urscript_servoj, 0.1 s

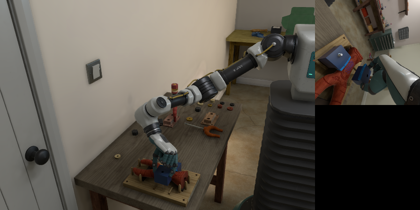R joints 29 51 65 88 -84 -112, 503 -515 102, 49 -5 -87, 11 99 1, 31, tips 14 15 124, 14 77 125, 6 45 63, -10 43 56, -22 42 51. Torso joints 366. Base. Camera 1221 -245 755, -83 -33 -44, -35 94 -4
servoj([0.5089, 0.8956, 1.1285, 1.5359, -1.4586, -1.9508])
rq_move(173)
set_thumb([0.014, 0.015, 0.124])
set_index([0.014, 0.077, 0.125])
set_middle([0.006, 0.045, 0.063])
set_ring([-0.010, 0.043, 0.056])
set_little([-0.022, 0.042, 0.051])
set_torso([0.366])
set_base([0.000, 0.000, 0.0000])

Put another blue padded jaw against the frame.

servoj([0.5137, 0.8863, 1.1123, 1.5268, -1.4569, -1.9642])
rq_move(213)
set_thumb([0.018, 0.058, 0.109])
set_index([0.022, 0.032, 0.107])
set_ring([-0.010, 0.044, 0.055])
